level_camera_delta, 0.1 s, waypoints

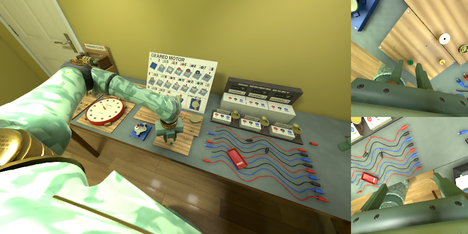R 526 299 128, 0 100 0, 87 0 -49, 110. L -26 487 295, 0 100 0, 98 0 18, 30. Base. Camera 531, 0 74 67, 100 0 0

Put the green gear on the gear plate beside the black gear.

R499500500 L504503498500500499500 B501500500
